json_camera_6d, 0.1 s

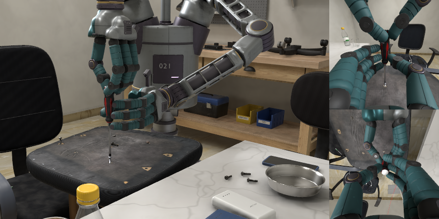R -168 -78 1259, -2 97 23, 79 16 -59, 18, tips 0 -20 231, 37 8 232, 0 25 235, -37 20 234. L -165 13 1281, -60 19 -78, -80 -16 58, 18, tips 0 26 232, 37 -25 233, 0 -20 235, -37 -13 234. Camera 461, 1 -97 -25
{"right": {"position": [-0.168, -0.078, 1.259], "rotation": [0.612, -0.175, 0.771, 0.791, 0.156, -0.592], "gripper": 0.018, "thumb": [0.000, -0.020, 0.231], "index": [0.037, 0.008, 0.232], "middle": [0.000, 0.025, 0.235], "ring": [-0.037, 0.020, 0.234]}, "left": {"position": [-0.165, 0.013, 1.281], "rotation": [0.009, -0.968, -0.250, -0.799, -0.158, 0.580], "gripper": 0.018, "thumb": [0.000, 0.026, 0.232], "index": [0.037, -0.025, 0.233], "middle": [0.000, -0.020, 0.235], "ring": [-0.037, -0.013, 0.234]}}

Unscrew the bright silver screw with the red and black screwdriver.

{"right": {"position": [-0.173, -0.076, 1.263], "rotation": [0.212, -0.236, 0.948, 0.977, 0.057, -0.205], "gripper": 0.003, "thumb": [0.000, -0.011, 0.228], "index": [0.037, 0.008, 0.232], "middle": [0.000, 0.019, 0.233], "ring": [-0.037, 0.013, 0.232]}, "left": {"position": [-0.167, 0.013, 1.280], "rotation": [0.008, -0.968, -0.251, -0.797, -0.157, 0.584], "gripper": 0.003, "thumb": [0.000, 0.021, 0.230], "index": [0.037, -0.023, 0.234], "middle": [0.000, -0.019, 0.234], "ring": [-0.037, -0.011, 0.234]}}
